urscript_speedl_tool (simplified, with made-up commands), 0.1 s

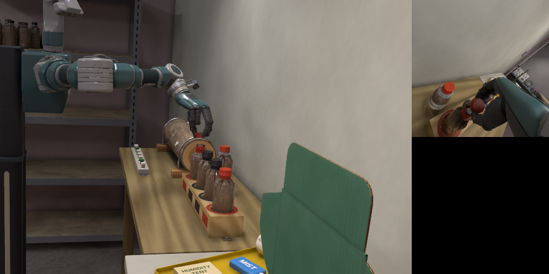R 4 280 1455, 17 97 -17, 71 -24 -66, 28, tips 15 24 124, 24 67 125, 6 67 125, -10 42 56, -22 42 51. Base. Camera 489, 1 20 98, 100 -7 0

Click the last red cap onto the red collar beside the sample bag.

speedl(in_tool([0.005, -0.025, 0.029, 0.00, 0.00, 0.00]), a=5)
rq_move(220)
set_thumb([0.000, 0.000, 0.000])
set_index([0.000, 0.000, 0.000])
set_middle([0.000, 0.000, 0.000])
set_ring([0.000, 0.000, 0.000])
set_little([0.000, 0.000, 0.000])
set_base([0.000, 0.000, 0.00])
